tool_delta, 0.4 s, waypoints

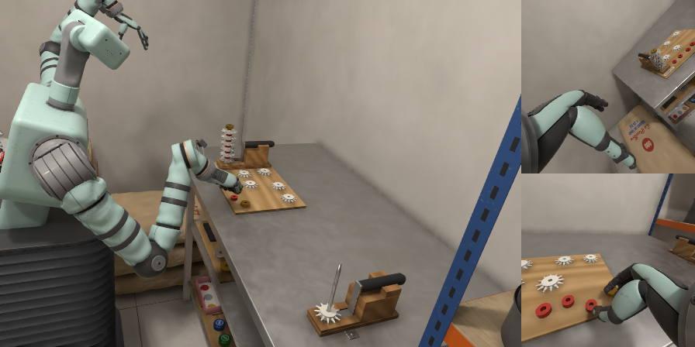R -23 564 1053, 21 79 57, 94 0 -34, 17, tips 13 19 104, 13 60 105, 5 37 62. L -445 245 1482, 0 100 0, -92 0 -38, 81, tips 13 10 103, 18 -89 104, 3 -89 105. Base. Camera 619, 5 43 90, 99 -11 0

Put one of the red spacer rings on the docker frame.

R501501534500500500501t500500500i500500500m500500500 L500500500 B500500500
